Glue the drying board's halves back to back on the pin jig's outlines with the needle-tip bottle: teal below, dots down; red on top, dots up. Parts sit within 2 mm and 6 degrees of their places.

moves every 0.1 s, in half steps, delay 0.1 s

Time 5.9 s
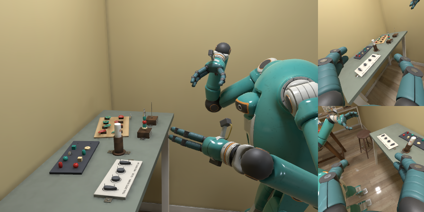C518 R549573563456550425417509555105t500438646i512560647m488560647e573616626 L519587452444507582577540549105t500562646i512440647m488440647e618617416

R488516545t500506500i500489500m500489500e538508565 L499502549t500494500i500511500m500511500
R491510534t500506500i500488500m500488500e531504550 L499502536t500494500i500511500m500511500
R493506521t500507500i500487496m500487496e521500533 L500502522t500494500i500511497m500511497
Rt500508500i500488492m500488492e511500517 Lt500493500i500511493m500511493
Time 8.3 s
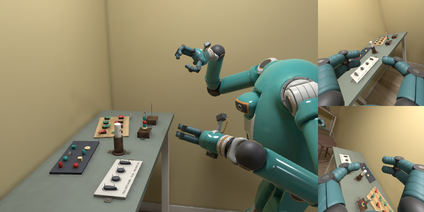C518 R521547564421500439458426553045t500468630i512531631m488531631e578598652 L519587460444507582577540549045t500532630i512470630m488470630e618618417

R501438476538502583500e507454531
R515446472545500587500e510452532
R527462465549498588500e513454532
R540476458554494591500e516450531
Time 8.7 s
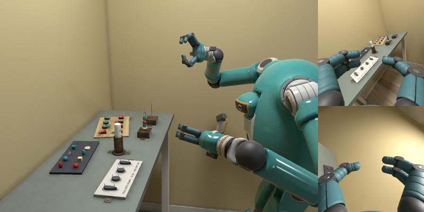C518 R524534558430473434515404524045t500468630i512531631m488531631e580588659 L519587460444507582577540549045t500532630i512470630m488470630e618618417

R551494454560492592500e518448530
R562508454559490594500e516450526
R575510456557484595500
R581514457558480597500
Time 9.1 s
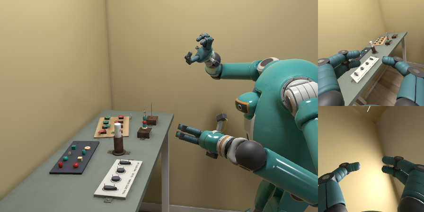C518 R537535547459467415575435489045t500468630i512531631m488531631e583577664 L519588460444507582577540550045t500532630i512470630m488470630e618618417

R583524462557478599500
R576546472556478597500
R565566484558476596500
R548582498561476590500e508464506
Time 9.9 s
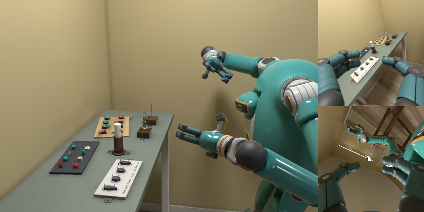C518 R558567547503537407576560526045t500468630i512531631m488531631e587561667 L519587460444507582577540549045t500532630i512470630m488470630e618618417

R473590574567478562500
R463578584566480555500e510470503
R457564592564482547500e508476502
R454548598562484541500e508476502
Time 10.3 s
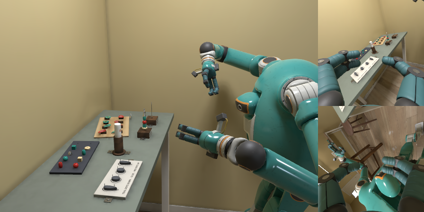C518 R551586566492575435541562567045t500468630i512531631m488531631e589555668 L519587460444507582577540550045t500532630i512470630m488470630e618618417

R457534600560486536500
R461522597555490529500
R464512592552492522500
R466504586547494518500
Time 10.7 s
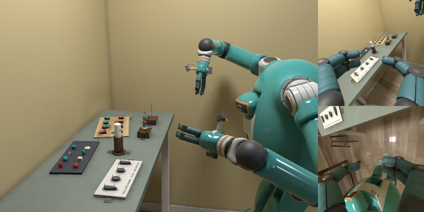C518 R541591588477592469522536591045t500468630i512531631m488531631e592550669 L519587460444506582577540550045t500532630i512470630m488470630e618618417

R473498578542496515500
R480494569536498512500e506494501
R484492557528498510500
R488492545523500508500
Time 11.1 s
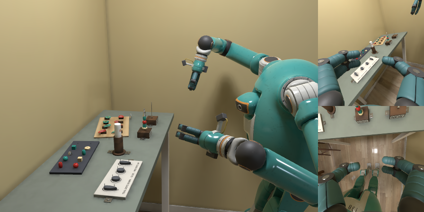C518 R536590604469595494517512598045t500468630i512531631m488531631e594547669 L519587460444506582577540549045t500532630i512470630m488470630e618618417

R491496536519500503500
R495494522512500502500
R497496510
hold
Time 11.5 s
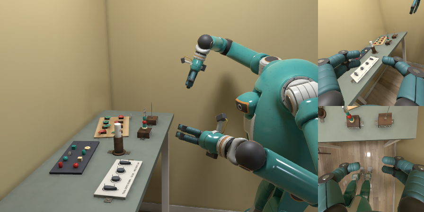C518 R535589609467594503517503598045t500468630i512531631m488531631e594546669 L519587460444507582577540550045t500532630i512470630m488470630e618618417

R500500500
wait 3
L497502501
L494502503497498501500
L487504507495498502500
L481506510492496503500
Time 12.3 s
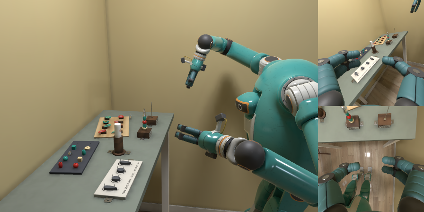C518 R535589609467594503517503598045t500468630i512531631m488531631e594546669 L518588461443507582577541550045t500532630i512470630m488470630e618618417

L476508512489496503500e482500500
L472508515488494505500e477502501
L468508519486494506500e476498499
L462506521485492508500e474494498
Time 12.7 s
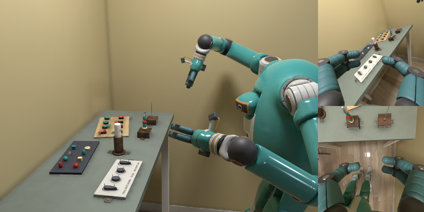C518 R535589609467594503517503598045t500468630i512531631m488531631e594547669 L512590464440512579574547549045t500532630i512470630m488470630e614618417

L459504522481492510500e471494499
L458504524480490512500e469494500
L455500526478490516500e467492499
L451494529476490519500e462490499
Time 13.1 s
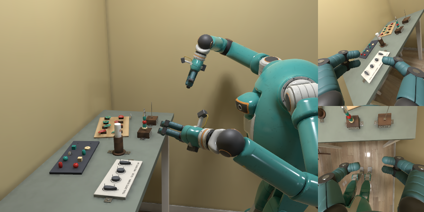C518 R535589609467594503517503598045t500468630i512531631m488531631e594547669 L501591469433518572565562545045t500532630i512470630m488470630e606616416

L450486531475490523500e460488499
L452482531473490526500
L455472535473490531500
L458466541473492535500e457482500
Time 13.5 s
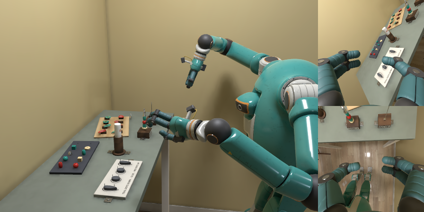C518 R535589609467594503517503598045t500468630i512531631m488531631e594546669 L491586476424517563547581534045t500532630i512470630m488470630e596613416

L463458546473494540500e457478500
L468448549471494543500e456476502
L476438555471496548500e455472504
L487434561471500551500e455470504
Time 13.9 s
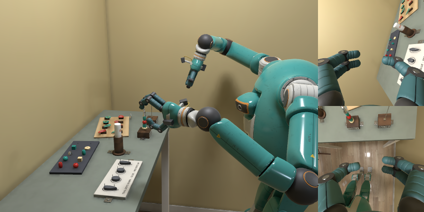C518 R535589609467594503517503598045t500468630i512531631m488531631e594546669 L484577485419507558521596519045t500532630i512470630m488470630e589609416

L499430567471504552500e458470503
L510430575471506557500e457468505
L526428581469510560500e460464504
L539434586469514560500e462460503
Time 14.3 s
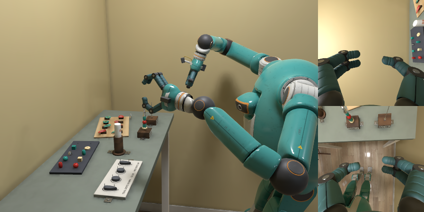C518 R535589609467594503517503598045t500468630i512531631m488531631e594547669 L486559504424484563475597494045t500532630i512470630m488470630e577601418

L552440590468516562500e464458504
L565452592468520562500e467456503
L575466591466524561500e471454503
L583482588463526562500e474454502
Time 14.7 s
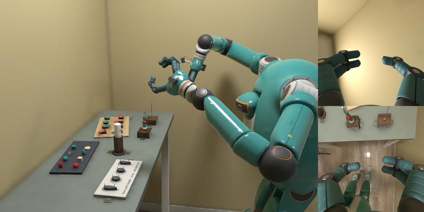C518 R535589609467594503517503598045t500468630i512531631m488531631e594547669 L500549524445471578433572480045t500532630i512470630m488470630e570592419

L590496583461528563500e476452503
L593518577460528560500e478452502
L594528567460528560500e480452503
L592544557455530560500e485450503
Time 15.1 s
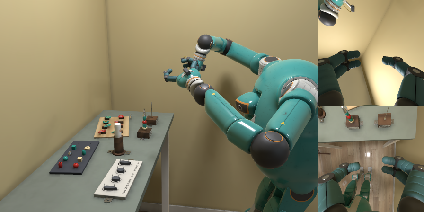C518 R535589609467594503517503598045t500468630i512531631m488531631e594547669 L520551541474477594406528481045t500532630i512470630m488470630e565582419

L591564550448534565500e484450505
L583570536448534570500e485450508
R500504500500500500500 L566582521447534572500e484456510
L554586505443538574500e480454512
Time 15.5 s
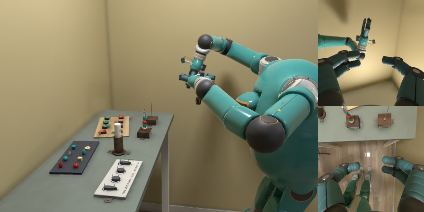C518 R535589609467594503517503598045t500468630i512531631m488531631e594546669 L537565549500505600402481501045t500532630i512470630m488470630e562574420

L535588489442538576500
L515580476444538577500
L497566467447538572500
L482556461451536565500
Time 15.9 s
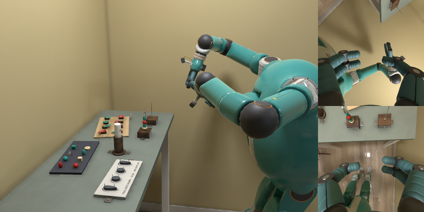C518 R535589609467594503517503598045t500468630i512531631m488531631e594547669 L543586544511554584437439548045t500532630i512470630m488470630e558564424

L473546457452536558500e483468520
L466534453452532554500e484464521
L461522453455530549500e485468519
L458514451457526543500
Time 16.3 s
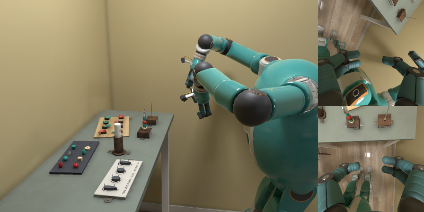C518 R535589609467594503517503598045t500468630i512531631m488531631e594546669 L536595533500582558478444580045t500532630i512470630m488470630e554557428

L458504451459524540500
R500498500 L460498452461520536500
L462492456464518531500
L465488459467514525500
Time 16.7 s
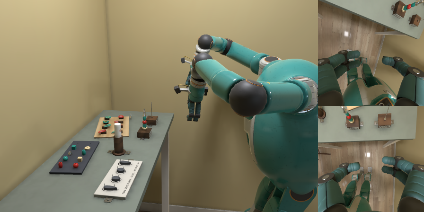C518 R535589609467594503517503598045t500468630i512531631m488531631e594546669 L526595522484593533505467594045t500532630i512470630m488470630e552552431

L467486463471512521500
L472486467475510518500
L476484472477508515500
L481484476480506512500
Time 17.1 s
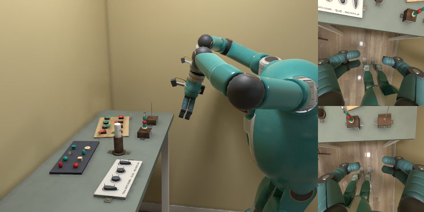C518 R535589609467594503517503598045t500468630i512531631m488531631e594546669 L520591514473595516516488598045t500532630i512470630m488470630e551549433

L485488481486504511500
L489492486490502506500
L495496493494502503500
L498498499
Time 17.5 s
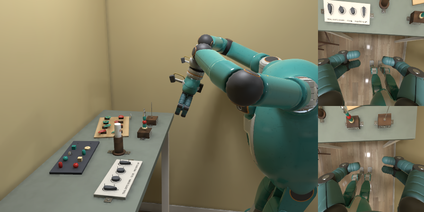C518 R535589609467594503517503598045t500468630i512531631m488531631e594546669 L517589511468594509519497598045t500532630i512470630m488470630e551547434

L500500500
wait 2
B501500500
B508501500
B519504500
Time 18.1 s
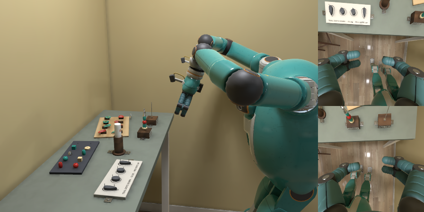C518 R535589609467594503517503598045t500468630i512531631m488531631e593546669 L517589511468594509519497598045t500532630i512470630m488470630e550547434

B531506500
B541508500
B549510500
B555511500
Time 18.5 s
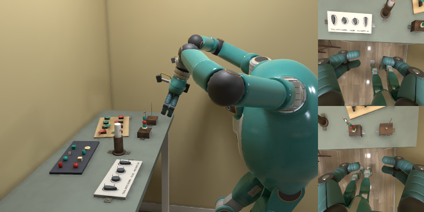C518 R517589609467594503517503598045t500468630i512531631m488531631e576547669 L499589511468594509519497598045t500532630i512470630m488470630e533547434

B560512500
B564512500
B565513500
B563513500
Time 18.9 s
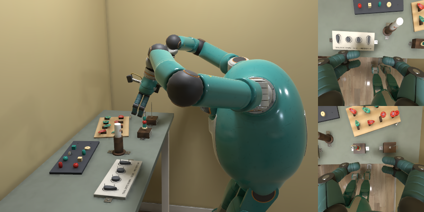C518 R489589609467594503517503598045t500468630i512531631m488531631e548546669 L471589511468594509519497598045t500532630i512470630m488470630e505547434

B560512500
B555511500
B548509500
B540507500
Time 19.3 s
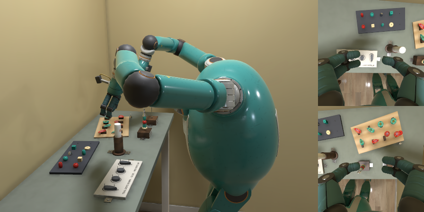C518 R466589609467594503517503598045t500468630i512531631m488531631e529546669 L448589510468594509519497598045t500532630i512470630m488470630e486547433

B530506500
B519504500
hold
hold
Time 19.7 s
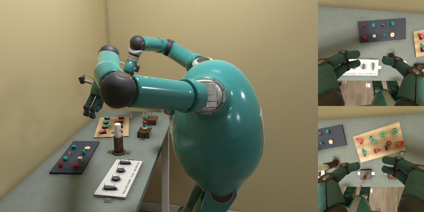C518 R454589609467594503517503598045t500468630i512531631m488531631e514546669 L436590510468594509519497598045t500532630i512470630m488470630e471547433

hold
hold
hold
hold
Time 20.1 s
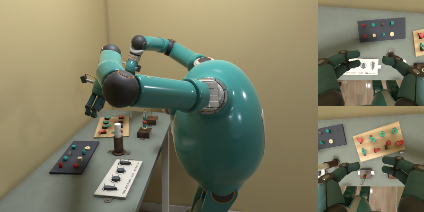C518 R455589609467594503517503598045t500468630i512531631m488531631e515546669 L437589510468594509519497598045t500532630i512470630m488470630e471547433

hold
hold
hold
hold
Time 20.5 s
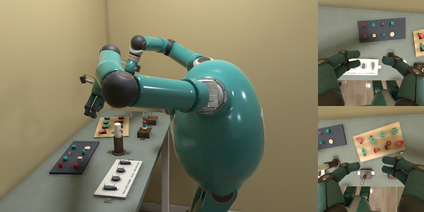C518 R455589609467594503517503598045t500468630i512531631m488531631e514546669 L437589510468594509519497598045t500532630i512470630m488470630e471547433

R494506503500504500500t500504500i500497500m500497500
R489512508497510501500t500504499i500498499m500498499
R480526517493520501500t500510497i500493498m500493498
R469542525490530502500t500502499i500498499m500498499
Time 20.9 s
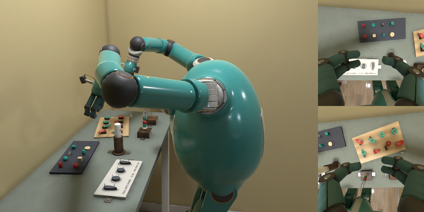C518 R453592611467594503525506597037t500473629i512528630m488528630e514548669 L437589510468594509519497598045t500532630i512470630m488470630e471547433

R455558531487540502500t500506498i500494499m500494499
R447570538486548502500t500499501i500499501m500499501
R442576542486552502500t500497501i500501501m500501501
R440578541485554499500t500496502
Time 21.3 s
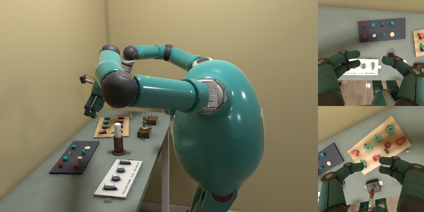C518 R442607619467594505556515582032t500475628i512525630m488525630e512556669 L437589510468594509519497598045t500532630i512470630m488470630e471547433

R444572539485552485500t500497501
R448566536486546475500
R451560533487542468500
R457558527488536467500
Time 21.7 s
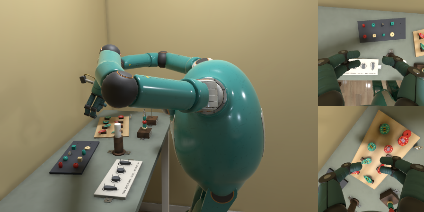C518 R431622627486599504583510555037t500472629i512526630m488526630e503564663 L437589510468594509519497598045t500532630i512470630m488470630e471547433

R470558518491524475500
R483560511495514484500
R495548506
R498530504500502500500
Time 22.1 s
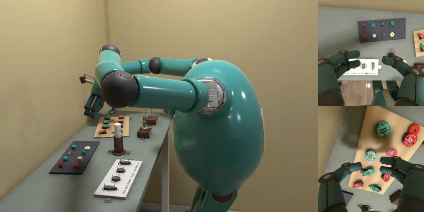C518 R427634629500600500590500543037t500472629i512526630m488526630e496571657 L437589510468594509519497598045t500532630i512470630m488470630e471547433

R500512500
R500504500
R500500500500500500500
hold
hold
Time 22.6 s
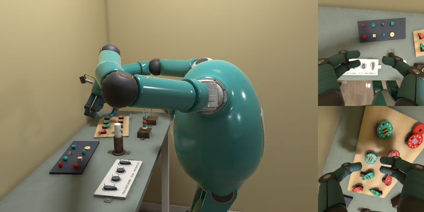C518 R427635629500600500590500543037t500472629i512526630m488526630e496572657 L437589510468594509519497598045t500532630i512470630m488470630e471547433

hold
R500502500
R500504500
hold
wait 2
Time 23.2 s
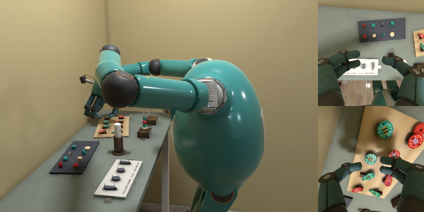C518 R427636630500600500590500543037t500472629i512526630m488526630e496572657 L437589510468594509519497598045t500532630i512470630m488470630e471547433

R500506500
R500512500
R500520500501500498500
R500524500
R500522500
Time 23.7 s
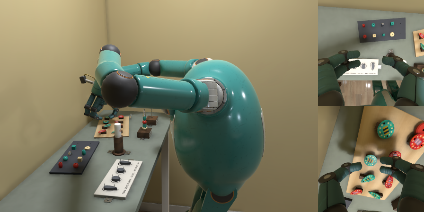C518 R427639630500600500590500543037t500472629i512526630m488526630e495574657 L437589510468594509519497598045t500532630i512470630m488470630e471547433

R500514500
hold
hold
hold
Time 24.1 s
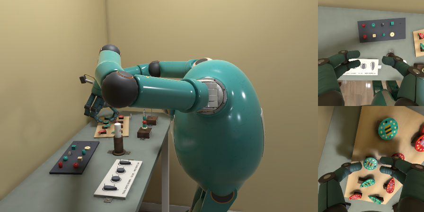C518 R427642630500600500590500543037t500472629i512526630m488526630e496574657 L437589510468594509519497598045t500532630i512470630m488470630e471547433

R501502498
hold
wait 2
Rt500507500i500496500m500496500 Lt500497500
Lt500495499i500502500m500502500
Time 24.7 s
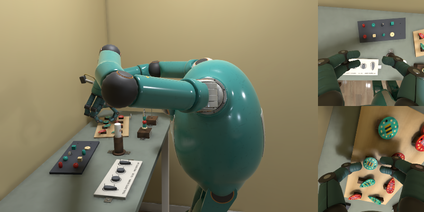C518 R427642629500600500590500543035t500474629i512525630m488525630e496575657 L437589510468594509519497598044t500531630i512470630m488470630e471547433

Rt500505500i500496500m500496500 Lt500498500i500501500m500501500
Rt500502500i500496500m500496500 Lt500498500i500502500m500502500
Rt500497500i500496501m500496501 Li500503500m500503500
Ri500496501m500496501 Li500501500m500501500
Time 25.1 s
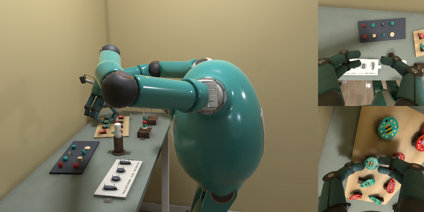C518 R427642629500600500590500543026t500478630i512521630m488520630e496575657 L437589510468594509519497598039t500528629i512472630m488472630e471547433

Rt500497500i500501500m500495500 Li500501500m500501500
Rm500495500 Li500501500m500501500
Rm500495500 Lt500501500i500500501m500500501
Rm500495500 Lt500499500i500502500m500502500
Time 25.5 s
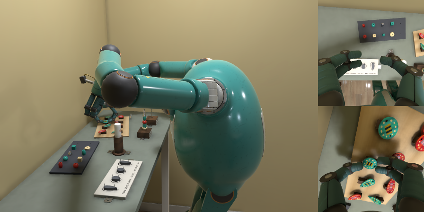C518 R427642629500600500590500543026t500475630i512521631m488515631e496575657 L437589510468594509519497598037t500528629i512473631m488473631e471547433

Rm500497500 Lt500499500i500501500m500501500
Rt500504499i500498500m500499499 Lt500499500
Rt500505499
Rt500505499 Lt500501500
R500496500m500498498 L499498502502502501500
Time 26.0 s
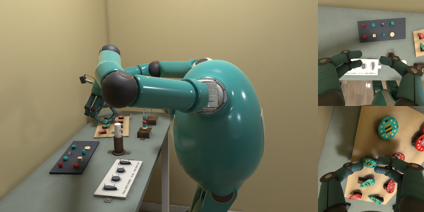C518 R427642629500600500590500543024t500476630i512520630m488515631e496575657 L437589510468594509519497598036t500527630i512474631m488474631e471547433

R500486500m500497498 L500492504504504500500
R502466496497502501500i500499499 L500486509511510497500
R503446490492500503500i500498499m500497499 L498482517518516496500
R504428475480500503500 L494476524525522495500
